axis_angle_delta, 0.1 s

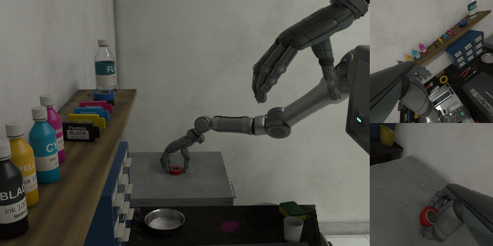R 729 -591 20, 7 0 -100, 100 3 7, 56, tips 18 17 148, 25 90 149, 5 91 149, -15 86 145, -33 88 130. L 449 407 624, 0 0 -100, -100 0 0, 114, tips 18 13 147, 25 -124 148, 5 -124 149, -15 -125 145, -33 -123 122. Camera 635 1172 811, 3 -95 -31, -100 -3 0

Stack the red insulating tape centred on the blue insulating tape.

right position: 0.0 0.1 0.1; gripper: 4.1; thumb: 0.0 0.5 0.0; index: 0.0 -0.3 0.0; middle: 0.0 -0.4 -0.1; ring: 0.0 -0.2 0.0; little: 0.0 -0.2 0.0
left position: 0.0 0.0 0.0; rotation: -0.27 -0.94 0.22 0.1
